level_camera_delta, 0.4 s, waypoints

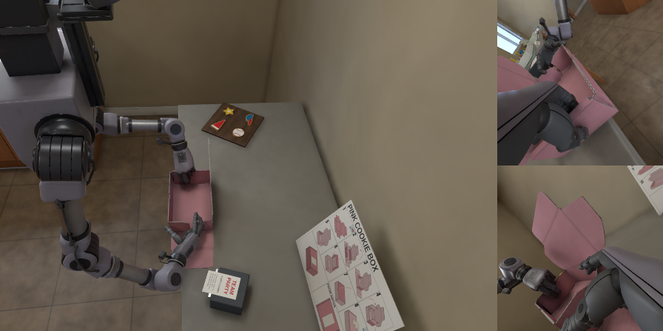R -151 1177 702, -38 14 92, 91 -15 40, 96, tips 15 -12 123, 26 105 125, 5 106 126, -11 40 66, -27 38 60. L -166 1210 949, 23 97 11, -14 -8 99, 9, tips 15 -39 123, 22 -64 124, 5 -63 124, -12 -44 56, -28 -40 51. Base. Camera 1252, 6 76 65, 100 -8 0

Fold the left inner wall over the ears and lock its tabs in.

R500501499500500501500t500500500i500501500m500498500r500500501l500500500 L500502499512499503491t507464478i499513495m500515492r500501500l500500500 B500500500
